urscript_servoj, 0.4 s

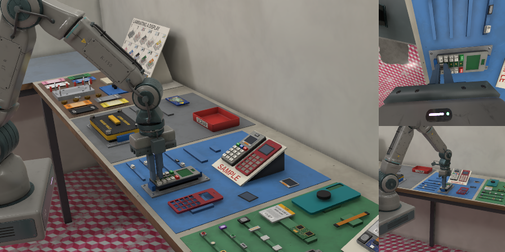R joints 17 20 3 117 -1 43 -121, 478 -108 46, 0 0 -100, 95 30 0, 8. Torso joints 410. Base. Camera 404 -1283 631, 13 92 -36, 98 -17 -7
servoj([0.2932, 0.3560, 0.0474, 2.0447, -0.0235, 0.7418, -2.1050])
rq_move(236)
set_torso([0.410])
set_base([0.000, 0.000, 0.0000])

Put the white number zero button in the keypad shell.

servoj([0.2929, 0.3655, 0.0476, 2.0487, -0.0247, 0.7284, -2.1039])
